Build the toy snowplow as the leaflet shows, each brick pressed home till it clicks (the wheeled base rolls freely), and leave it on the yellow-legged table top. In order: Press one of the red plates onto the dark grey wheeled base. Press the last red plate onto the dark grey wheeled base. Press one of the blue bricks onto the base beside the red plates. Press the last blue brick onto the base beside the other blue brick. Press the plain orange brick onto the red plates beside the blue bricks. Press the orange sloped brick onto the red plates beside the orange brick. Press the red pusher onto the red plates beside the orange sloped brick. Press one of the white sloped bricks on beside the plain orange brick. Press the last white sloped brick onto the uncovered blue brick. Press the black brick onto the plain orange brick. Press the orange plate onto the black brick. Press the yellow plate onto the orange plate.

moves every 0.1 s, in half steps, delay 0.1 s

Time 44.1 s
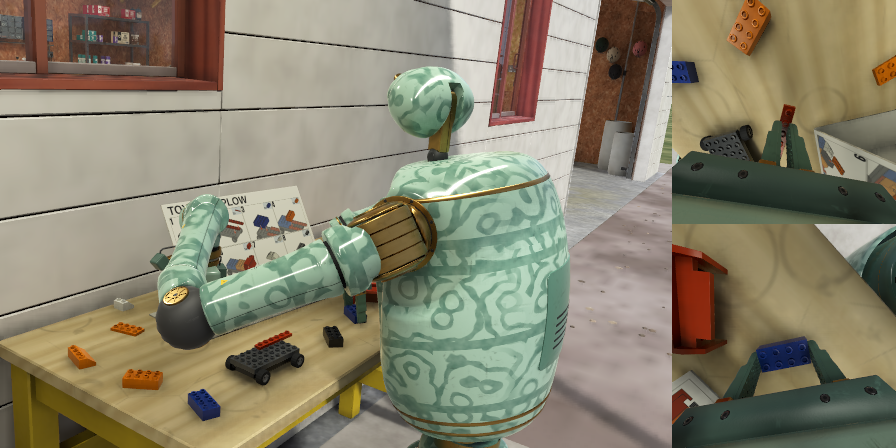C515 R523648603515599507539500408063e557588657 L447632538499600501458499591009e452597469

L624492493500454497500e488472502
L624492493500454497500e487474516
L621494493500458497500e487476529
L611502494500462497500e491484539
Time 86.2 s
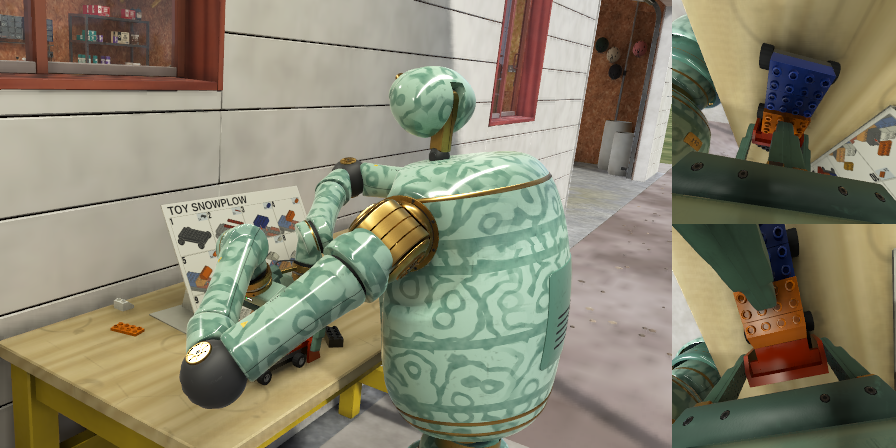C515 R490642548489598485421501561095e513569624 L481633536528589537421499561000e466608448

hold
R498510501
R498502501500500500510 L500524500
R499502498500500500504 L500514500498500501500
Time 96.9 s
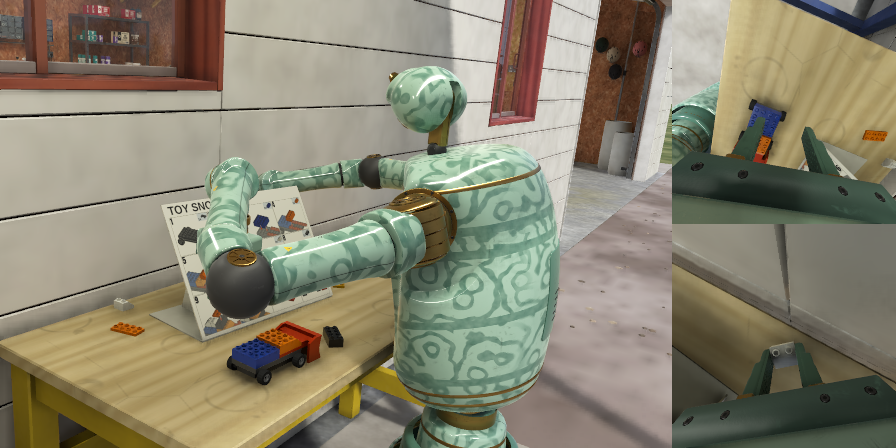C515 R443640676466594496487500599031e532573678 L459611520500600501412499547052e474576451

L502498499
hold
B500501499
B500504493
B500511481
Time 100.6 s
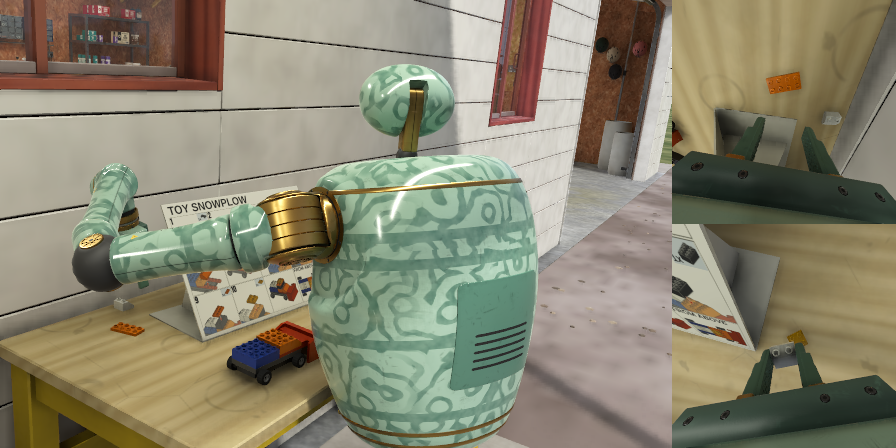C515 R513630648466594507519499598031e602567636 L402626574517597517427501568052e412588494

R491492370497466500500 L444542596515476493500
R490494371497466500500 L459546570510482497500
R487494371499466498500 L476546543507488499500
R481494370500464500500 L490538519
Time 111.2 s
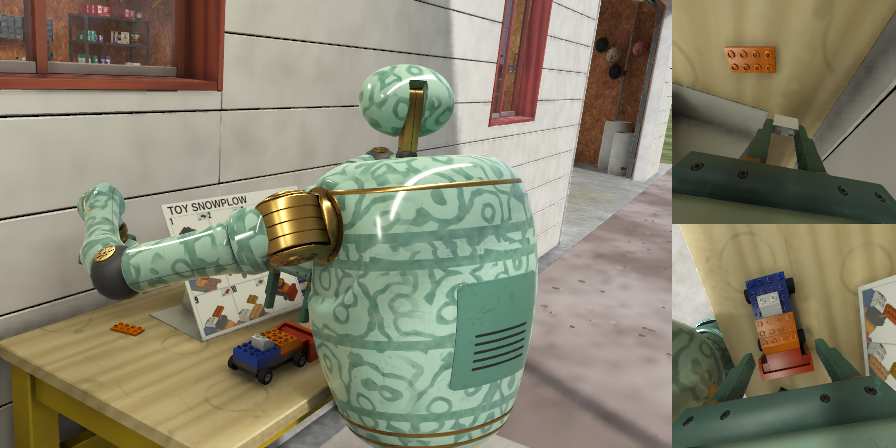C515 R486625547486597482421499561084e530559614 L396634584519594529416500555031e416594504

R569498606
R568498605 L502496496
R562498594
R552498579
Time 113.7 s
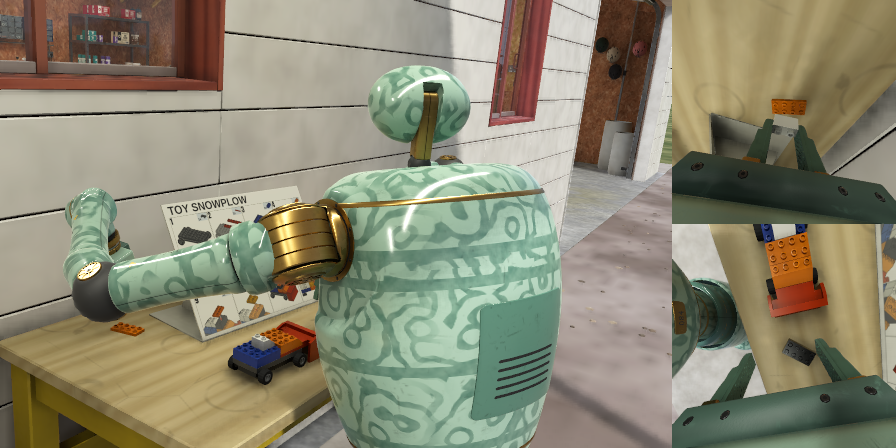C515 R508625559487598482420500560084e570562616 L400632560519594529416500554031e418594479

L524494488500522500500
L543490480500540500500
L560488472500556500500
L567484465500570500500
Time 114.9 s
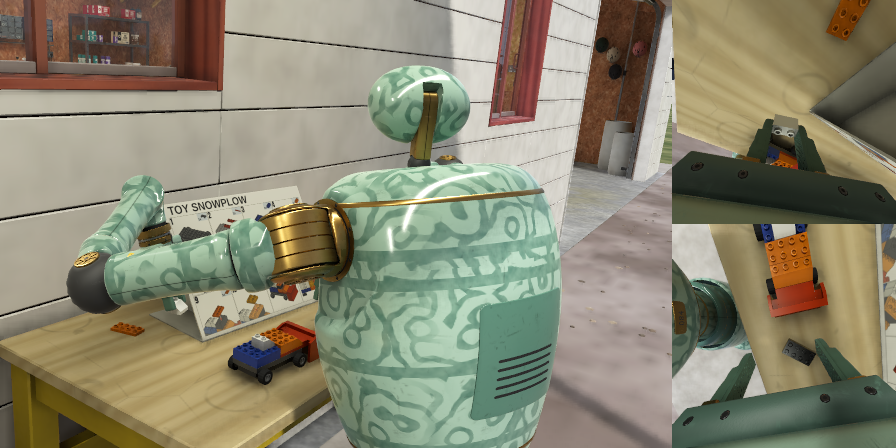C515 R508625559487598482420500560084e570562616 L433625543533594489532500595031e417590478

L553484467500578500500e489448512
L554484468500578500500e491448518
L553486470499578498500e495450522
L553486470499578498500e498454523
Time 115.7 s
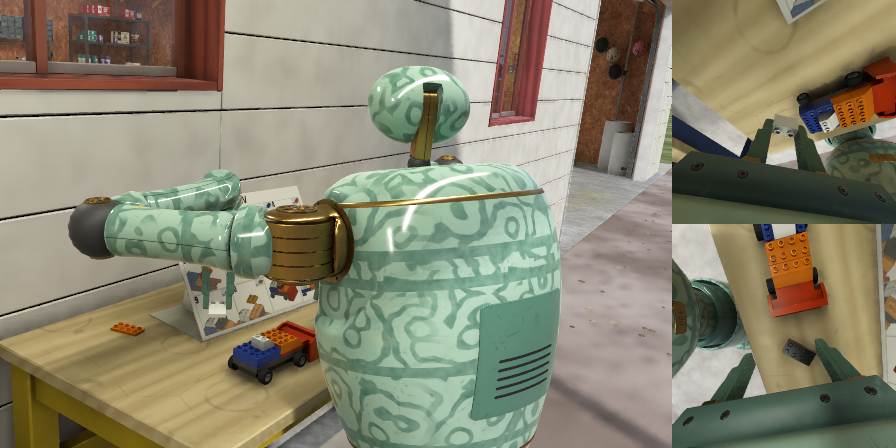C515 R508625559487598482420500560084e570562616 L455619530503594466599500511031e414570486

L560496472500578500500e513476544
L560510472499576498500e517492548
L553524477499570498500
L536542484499552498500
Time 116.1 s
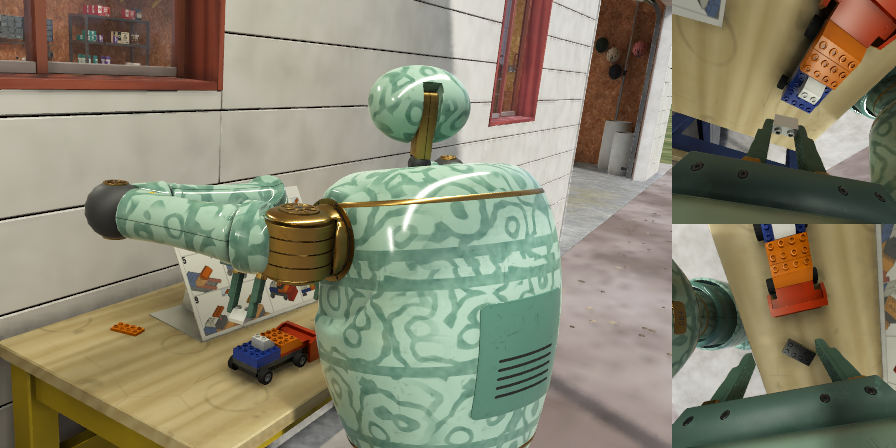C515 R508625559487598482420500560084e570562616 L466620524484594469590500456031e417565495

L518552493500530500500
L504546499500512500500
L500530500
L500512500
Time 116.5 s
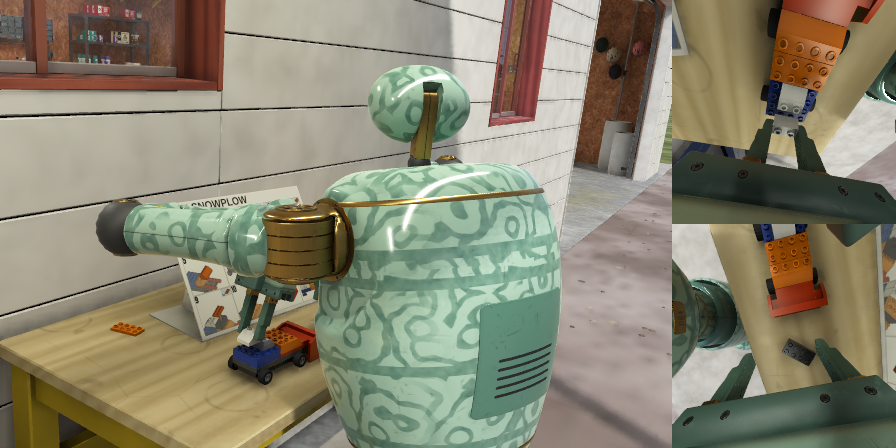C515 R508625559487598482420500560084e570562616 L470630523479594472579500439031e420574500

hold
hold
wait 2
L504504502502500499500
L507508505
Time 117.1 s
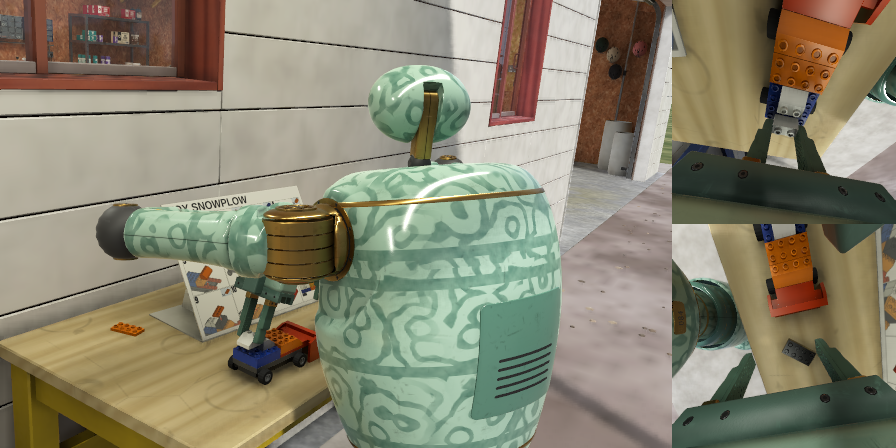C515 R508625559487598482420500560084e570561616 L470631523479594473579500439031e420575500

L507508505
L505504503500502500500
hold
hold
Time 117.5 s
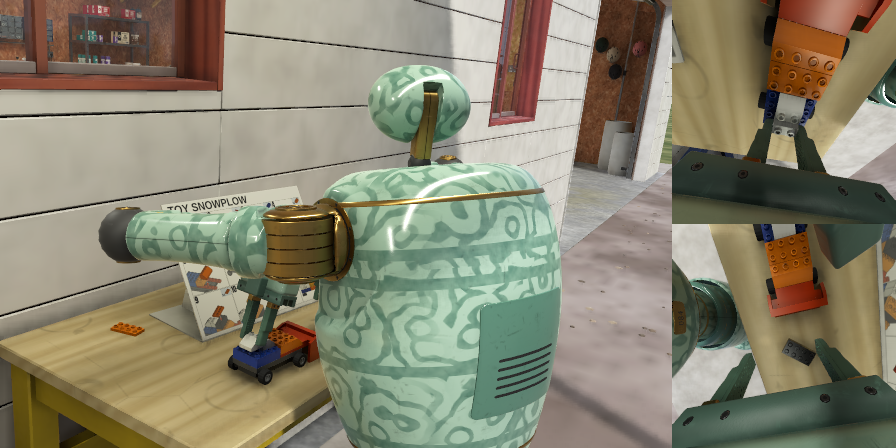C515 R508625559487598482420500560084e570561616 L471632524479594473579500439031e420577501

hold
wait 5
L500508500
L503518500
L502522499
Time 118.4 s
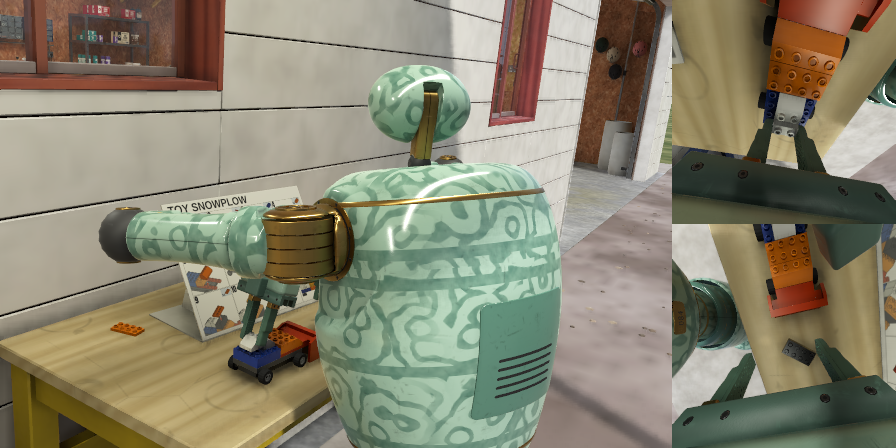C515 R508625559487598482420500560084e570561616 L471633524479594473579500439031e420577501

L502522499502498499500
L500518497
hold
hold
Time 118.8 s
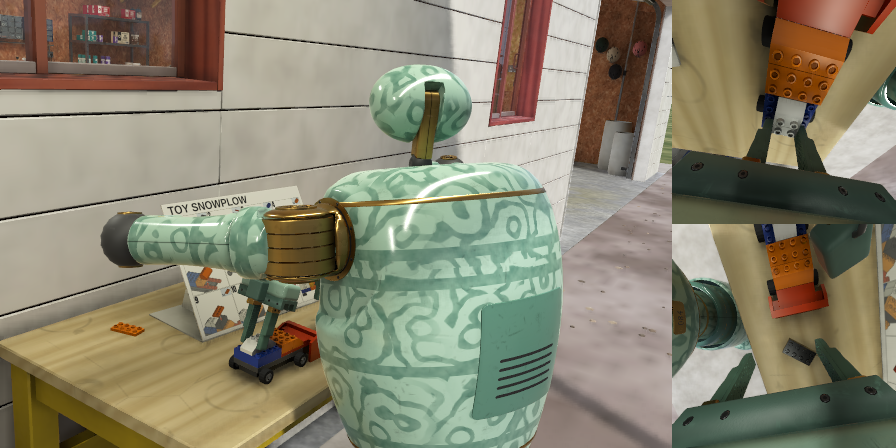C515 R509625559487598483420500560084e570561616 L471634525479594473579500439031e421579501

hold
L500508497
L500502497500500500510
L500500497500500500504
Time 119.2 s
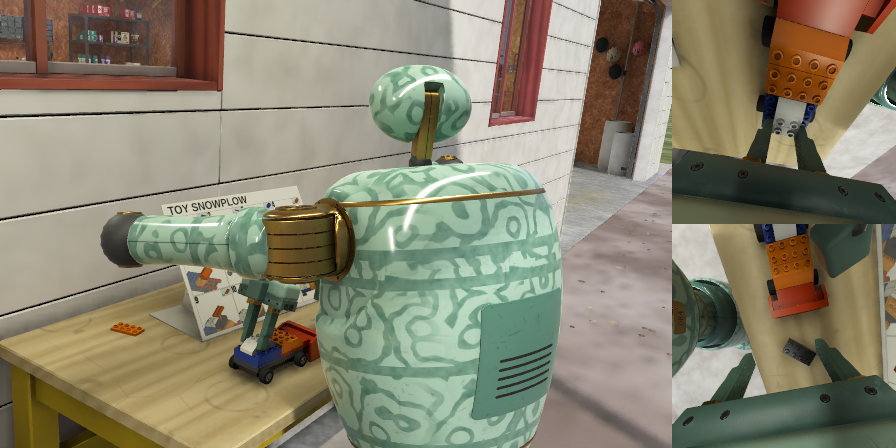C515 R509625559487598482420500560084e570562616 L471634525479594473579500439031e421579501

L502496499500500500507
R503502503502506499500 L501484502
R502508509503516497500 L498468501502498499500
R503514516508530494500 L485446504503486497500
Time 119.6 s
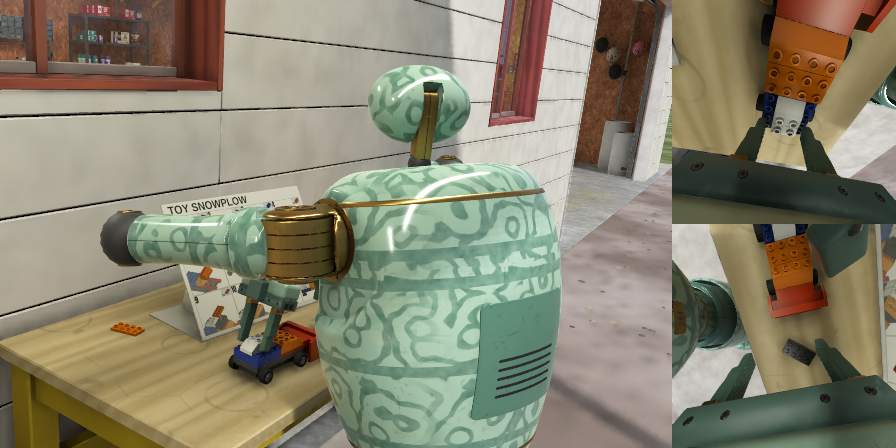C515 R509625559487598483421500561084e570561616 L471633524479594473579500439048e421578502

R505520522511542491500 L465436508505470496504
R505524525511552488500 L435456515507454496500
R506526526511560485500 L410486520509442495500
R506528526510560484500 L397508523510434497500
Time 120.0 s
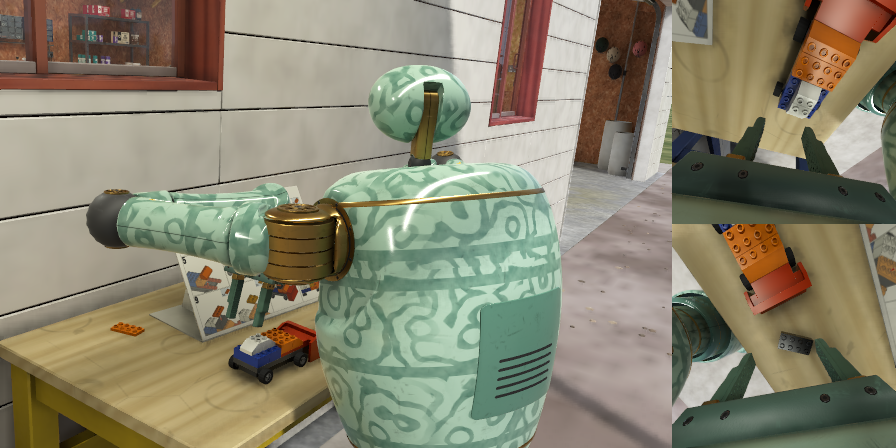C515 R509629564490599492441500581084e567559615 L464623526486595473589500455052e417569494

R507530521507554484500 L397518523512432498500
R506532513504538489500 L401522525513432500500e492528437
R504534505503520495500 L402522526514432501500
R503530500 L402522526514430504500
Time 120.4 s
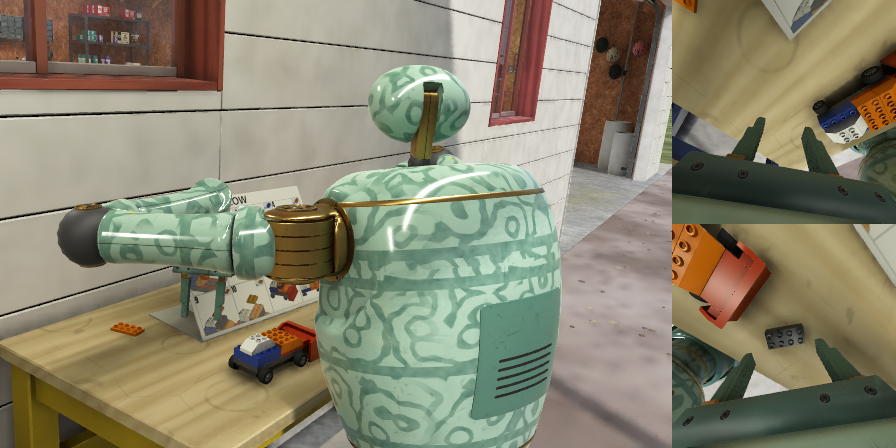C515 R510636568499600500475500597084e562557614 L443626532501598478600499502052e413572478

R500520500 L402520529512430505500
L406522536511430507500
L408522545512432508500
R502500499 L413522559512432511500
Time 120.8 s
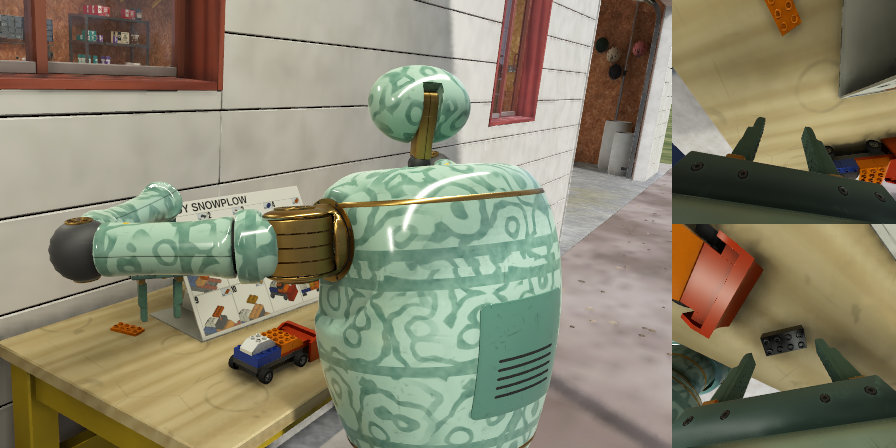C515 R511640568500600500477500597084e561559613 L423630538507599488587500550052e413575472

L421522573510432512500
L435524588509436511500
L449526592506442511500
L465534571505456509500
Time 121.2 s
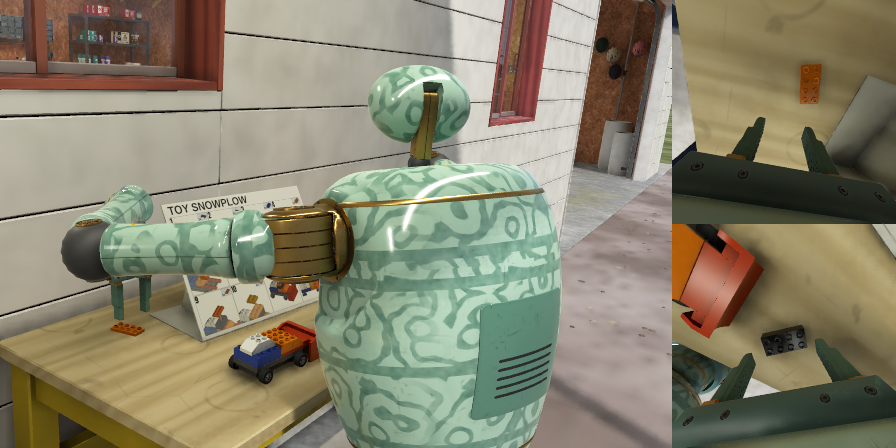C515 R511641568500600500477500597084e561560613 L406635552504600497553500585052e415578482

L482542544504474507500
L492538519504488505500
L499526508
L503514503
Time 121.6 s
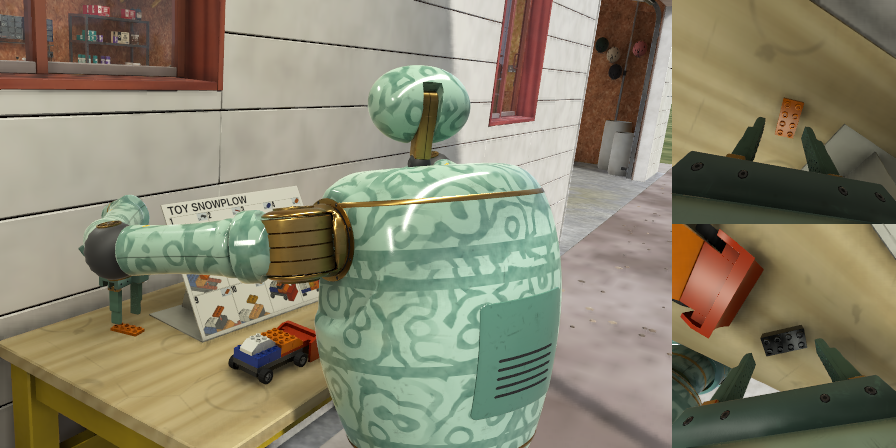C515 R511641568500600500477500597084e561560613 L400642563501600500533500594052e418582492

hold
hold
hold
hold
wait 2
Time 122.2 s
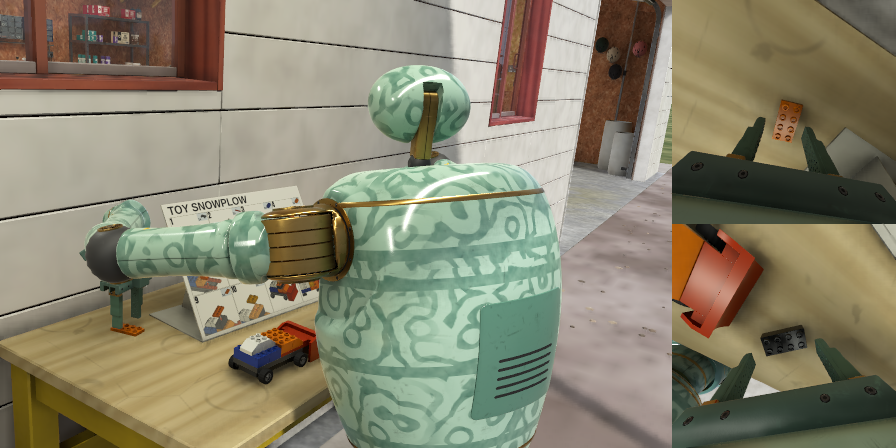C515 R511641568500600500477500597084e561560613 L401644563500600501533499594052e418583493

L502498499
hold
R497506500 L501504502
R492514499 L501508504498500501500
R492526499499502498500 L501516504497502500500
R493534501 L500520503
R497528500 L501518502
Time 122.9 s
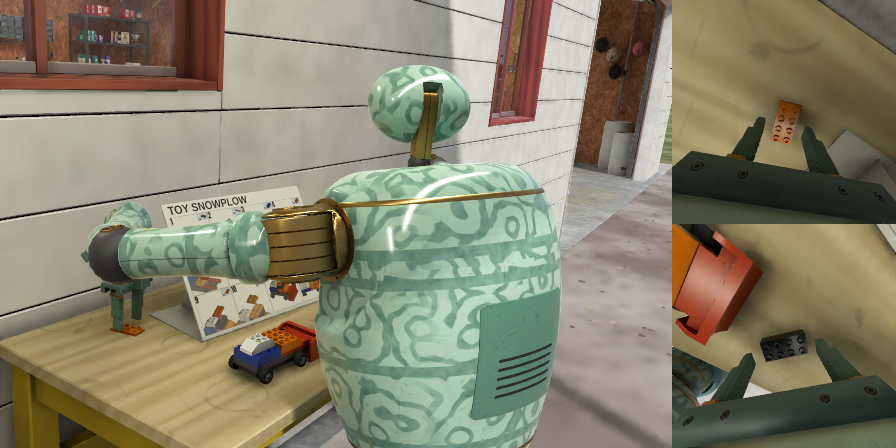C515 R509644568500600500478500597084e560562613 L401646564500600500533500594052e419583494

R499518498 L503510500
R500508500 L502504499
hold
hold
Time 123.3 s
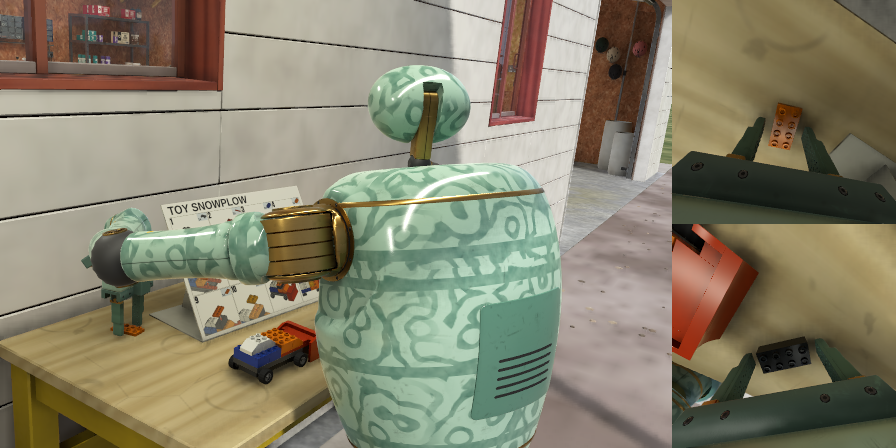C515 R509648568501600500478500598084e559565613 L401649564500600499534501594052e419585495

R502498499500500500467
hold
hold
hold
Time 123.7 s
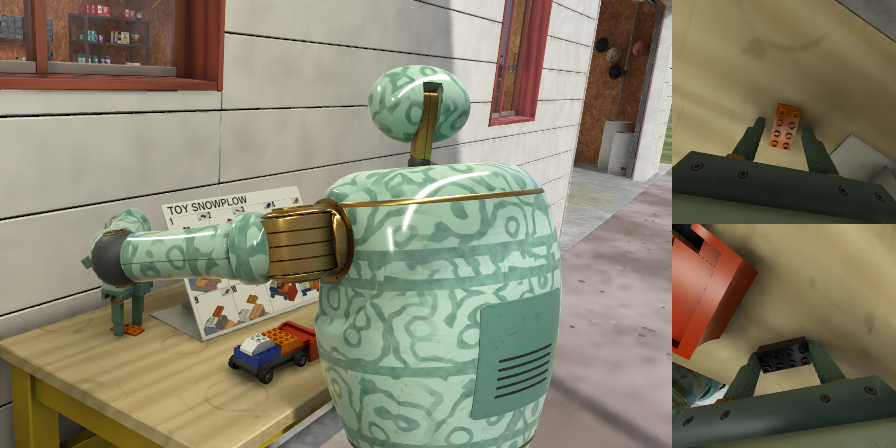C515 R509648568501600500478500598063e559565613 L401649564500600499534500594052e419585495

L500498500500500500467
hold
hold
hold
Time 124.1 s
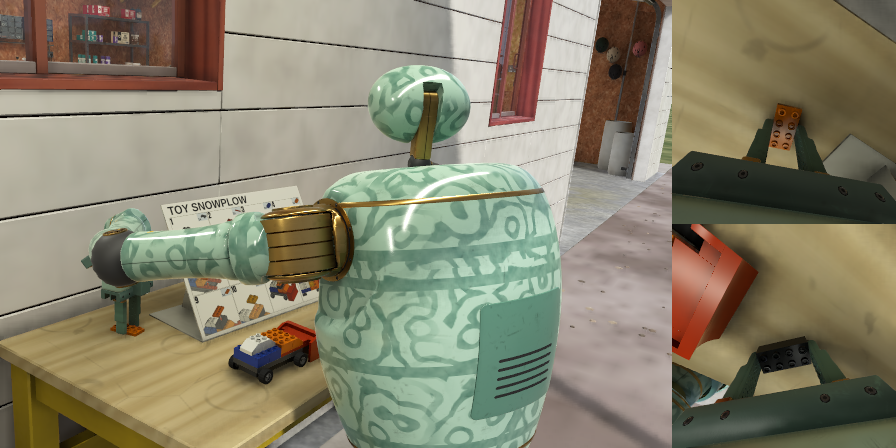C515 R509648568501600500478500598063e559565613 L401649564500600499534501594031e419585495

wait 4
L503498497
hold
hold
hold
R502486499
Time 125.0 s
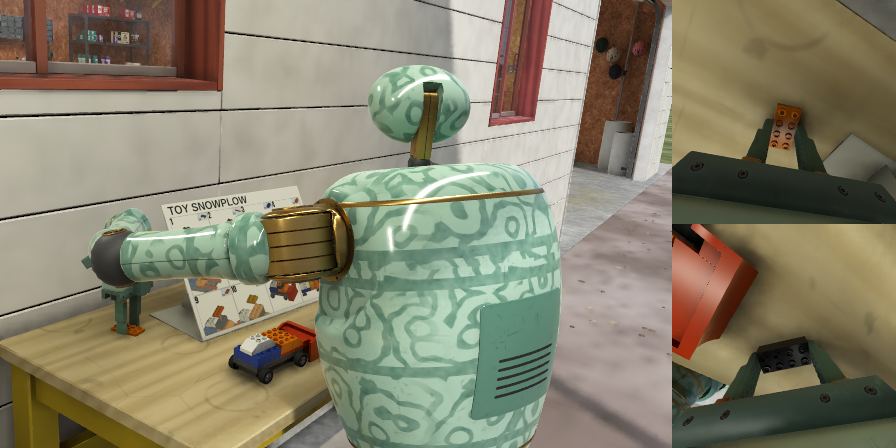C515 R509648568501600500478500598063e559565613 L401649564500600499534501594031e419585495

R500468497500498500500
R491440489500488500500
R477422475500478500500
R455424449500464500500
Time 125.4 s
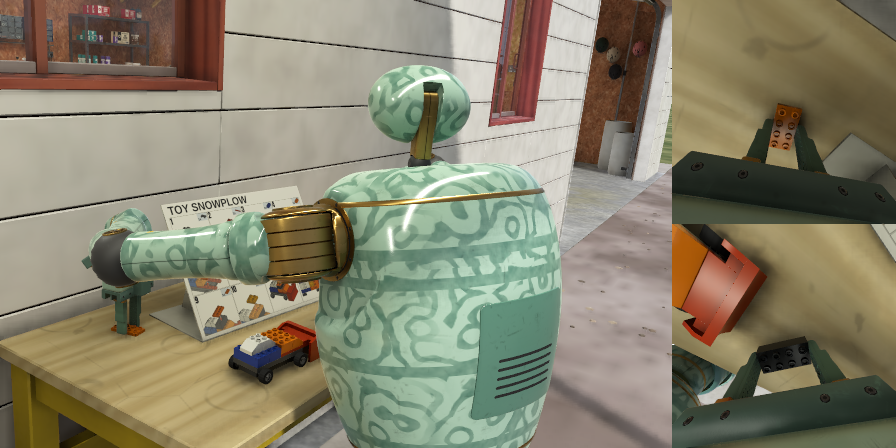C515 R507639567500600500473500596063e559561613 L401649564500600499534501594031e419585495

R437440427500454500500
R424456415500448500500
R421464410500448500500
R421472410498450501500e416508432
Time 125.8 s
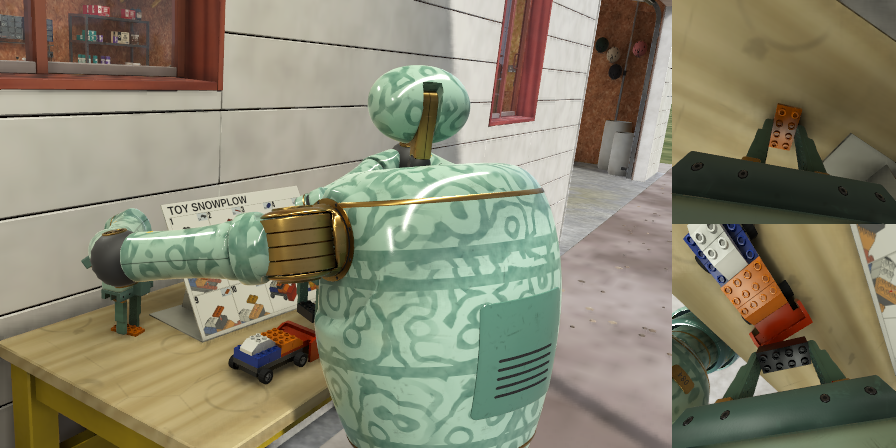C515 R494628552501600500443500582063e544553604 L401649564500600499534501594031e419585495

R424480415498454501500e424520433
R443502438498466501500
R465522461500480503500
R484526484500492503500
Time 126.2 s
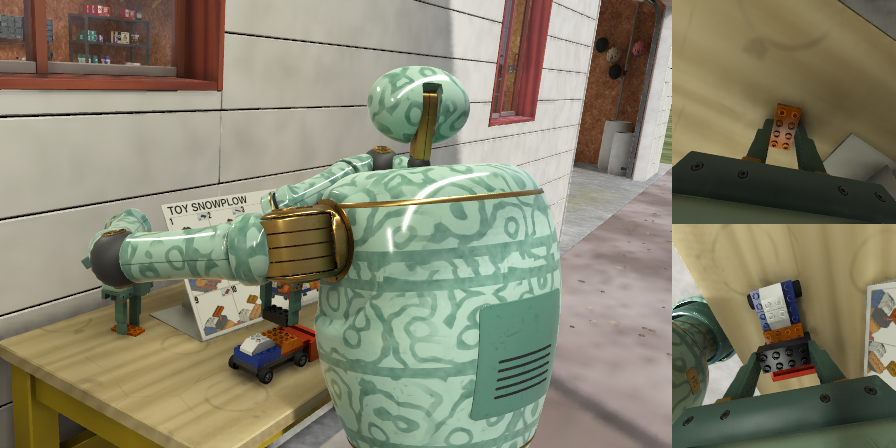C515 R481626536501600500422501562063e529556590 L401649564500600499534500594031e419585495

R496522495
R500512500
hold
hold
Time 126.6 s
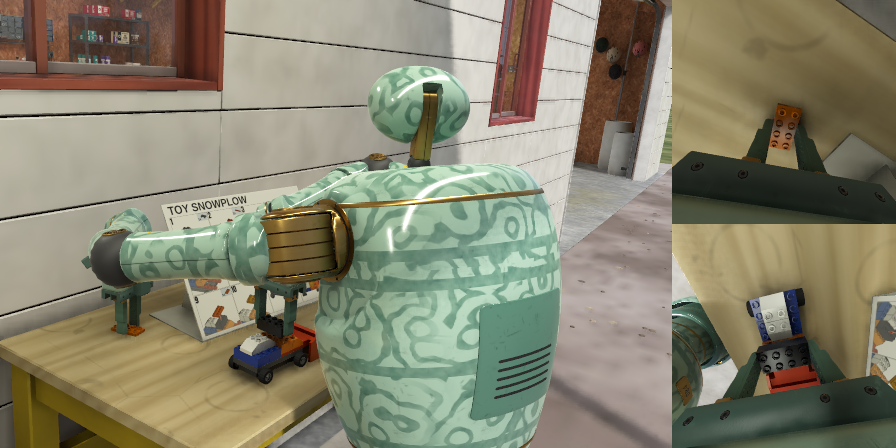C515 R479630535500600500420500561063e527560589 L401649564500600499534501594031e419585495

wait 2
R503506503
R504514505
R505512503498502501500
hold
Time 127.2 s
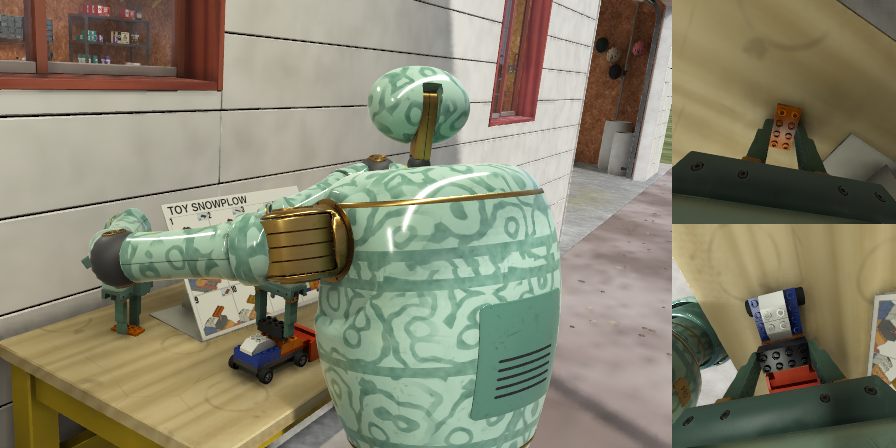C515 R480631536500600499421500561063e527561589 L401649564500600499534500594031e419585495

R502498499500500500500
hold
hold
hold
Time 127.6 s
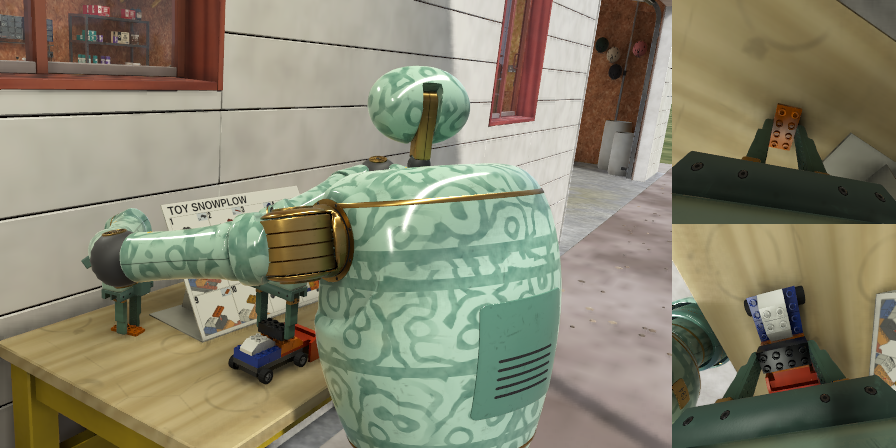C515 R480632536500600499421500561063e527561590 L401649564500600499534501594031e419585495

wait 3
R501508502
R503516503
R503522503
R503528500
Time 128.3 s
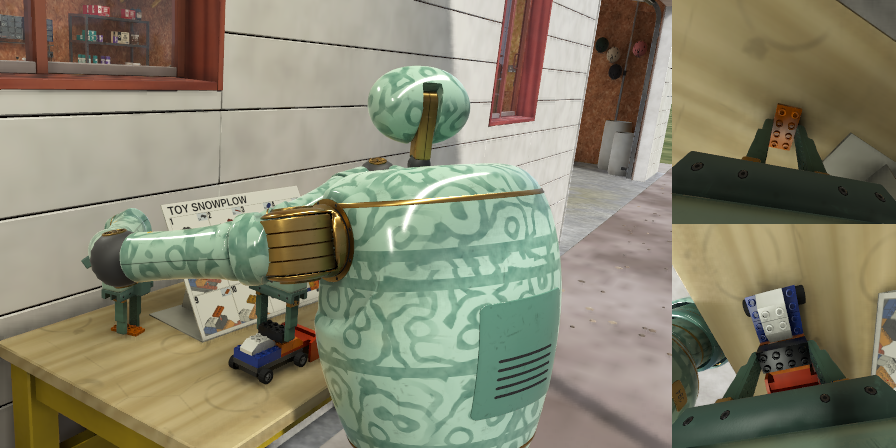C515 R480633536500600499421500561063e527562590 L401649564500600499534500594031e419585495

R502524499
R502524499
hold
R503524500499500498500 L498500501
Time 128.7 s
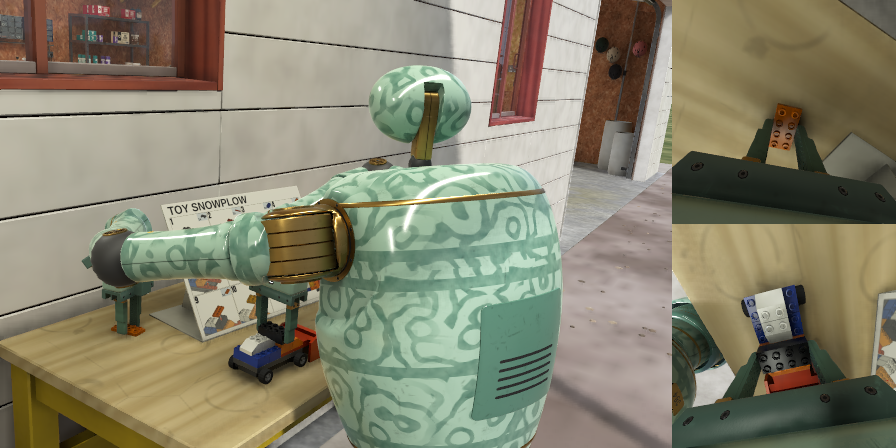C515 R480634536499600500421499561063e527563589 L401649564500600499534501594031e419585495

hold
hold
hold
R503512500
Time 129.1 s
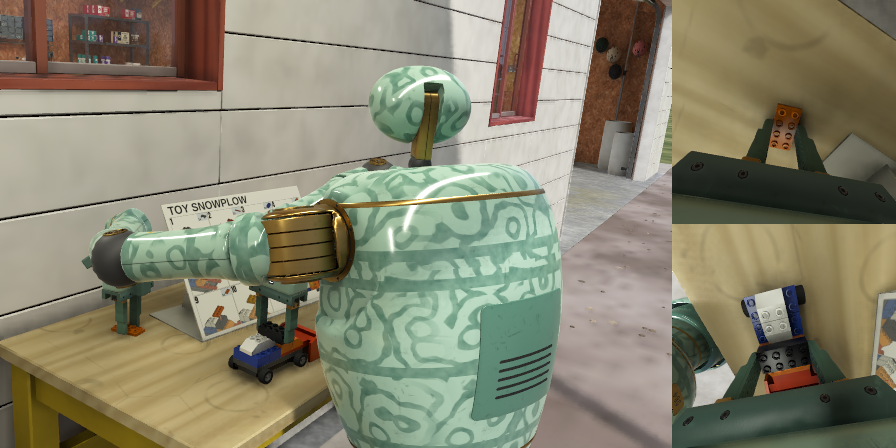C515 R480634536499600500421499561063e527563589 L401649564500600499534500594031e419585495

R503502500500500500510
R502500499500500500504
hold
hold
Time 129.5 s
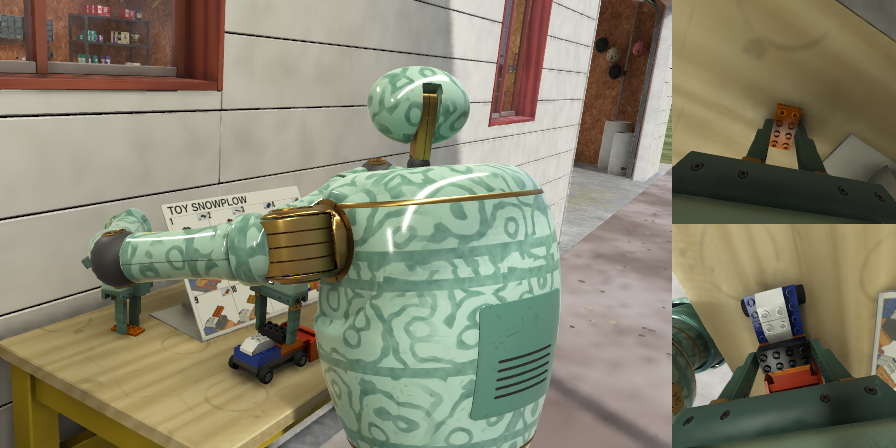C515 R480634536498600500421499561067e527562590 L401649564500600499534501594031e419585495

R500496500500500500513 L502496499
R500484500 L502484499
R503466503 L503470495
R511444517500506500500 L520458473500502500500
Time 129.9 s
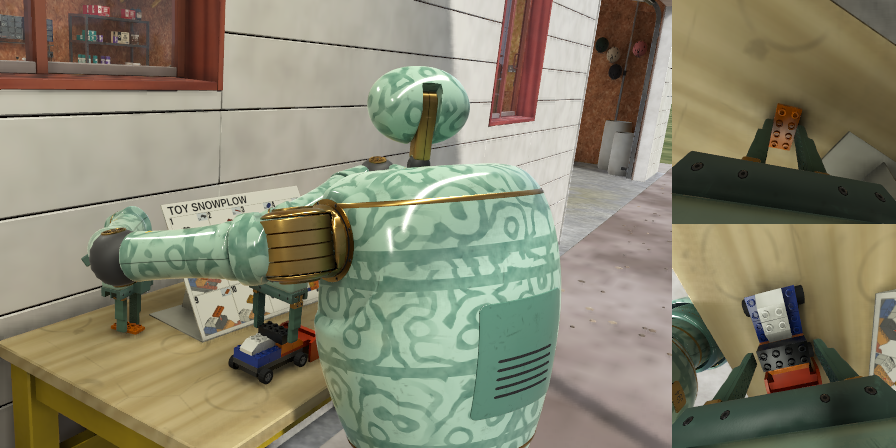C515 R480632536499600500421499561080e527562590 L401647564500600500534500594031e419584494

R520434540500512500472 L540452448500506500500e475470435
R534452573500516500500 L561456426500508500500
R549482600500520500500 L578464415499510498500
R555504613500522500500 L595470427499512498500
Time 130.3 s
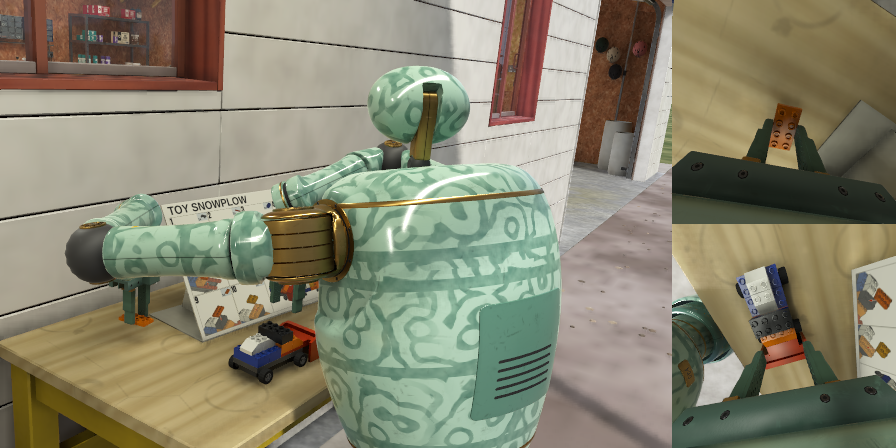C515 R485621547498600500427499568052e534553596 L410638552499600500538500593031e415579482

R554514616499524498500 L609468444499514498500
R554518616500526497500 L617468460499514498500
R556518618502526499500 L623468473497514497500
R557518616502526499500 L624468483497514497500
